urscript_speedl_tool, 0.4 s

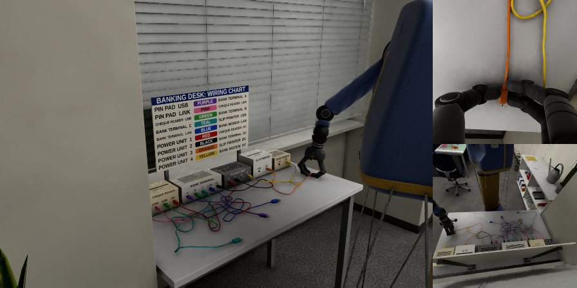R 499 716 1732, -12 98 15, -79 -19 58, 8, tips 0 -18 158, 15 11 160, -15 14 160. Camera 721, -1 29 96, 100 2 0

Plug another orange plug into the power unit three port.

speedl(in_tool([0.000, 0.000, 0.000, 0.00, 0.00, 0.00]), a=5)
rq_move(255)
set_thumb([0.000, 0.037, -0.019])
set_index([0.000, -0.020, -0.014])
set_middle([0.000, -0.029, -0.014])
